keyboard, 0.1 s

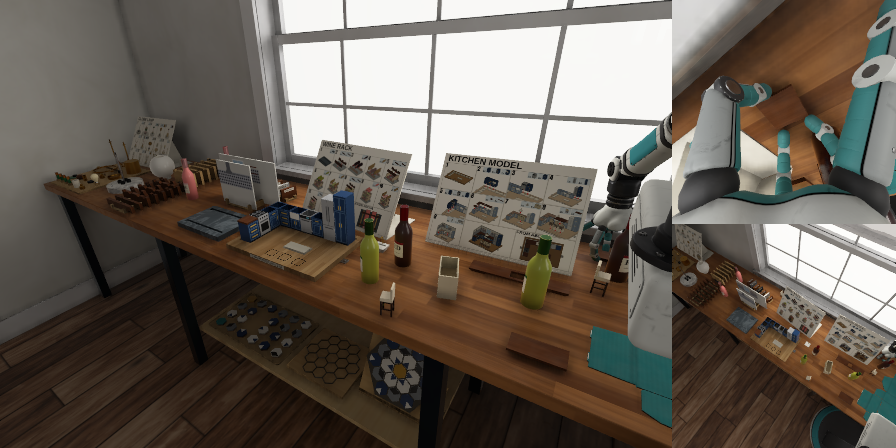R 756 593 906, 1 100 -6, -53 -4 -84, 59, tips 0 -37 147, 113 -37 129, 22 30 147, -23 31 147, -112 -37 130. Base. Camera 614, -3 45 89, 100 6 0

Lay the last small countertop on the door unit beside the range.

> x21 thumb 0 1 0 middle -1 0 0
